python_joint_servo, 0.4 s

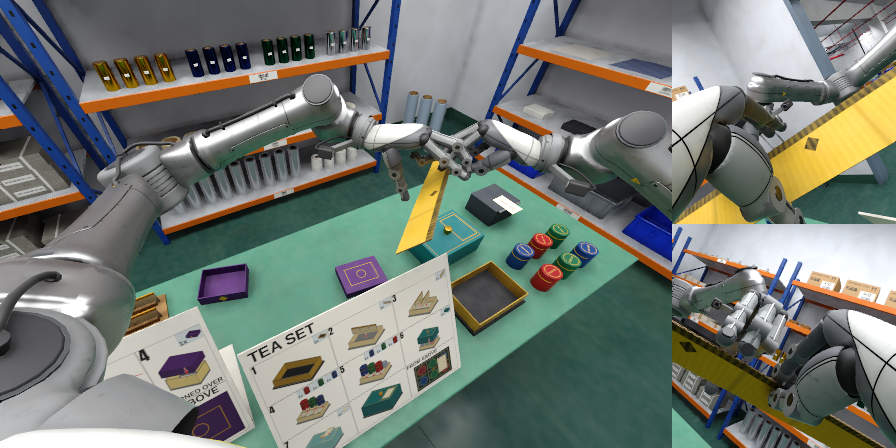R joints 56 50 -38 99 129 -43 -39, 643 -30 391, -5 72 -70, 21 69 69, 0, tips 17 43 134, 26 55 136, 7 56 135, -11 46 60. L joints 58 49 -42 106 131 -46 -42, 577 -6 388, -15 -67 -73, -4 74 -67, 103, tips 9 9 133, 25 -109 136, 7 -112 135, -11 -44 71. Torso joints 809. Base. Head 19 46. Camera 133 26 708, 66 23 -72, 33 -95 0
right.servo_j([0.976, 0.867, -0.662, 1.735, 2.247, -0.756, -0.688])
right.gripper.move(0.000)
right.move_thumb(0.017, 0.043, 0.134)
right.move_index(0.026, 0.055, 0.136)
right.move_middle(0.007, 0.056, 0.135)
right.move_ring(-0.011, 0.046, 0.060)
left.servo_j([1.017, 0.861, -0.724, 1.845, 2.291, -0.800, -0.734])
left.gripper.move(0.103)
left.move_thumb(0.009, 0.009, 0.133)
left.move_index(0.025, -0.109, 0.136)
left.move_middle(0.007, -0.112, 0.135)
left.move_ring(-0.011, -0.044, 0.071)
torso.move(0.809)
base.move(0.000, 0.000, 0.000)
head.move(0.331, 0.799)

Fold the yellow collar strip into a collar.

right.servo_j([0.977, 0.867, -0.663, 1.736, 2.246, -0.755, -0.687])
right.move_thumb(0.019, 0.061, 0.127)
right.move_index(0.023, 0.045, 0.131)
right.move_middle(0.006, 0.048, 0.130)
right.move_ring(-0.011, 0.046, 0.061)
left.servo_j([1.026, 0.903, -0.659, 1.819, 2.341, -0.874, -0.727])
left.move_thumb(0.010, 0.005, 0.134)
left.move_index(0.025, -0.111, 0.136)
left.move_middle(0.007, -0.110, 0.136)
head.move(0.330, 0.799)
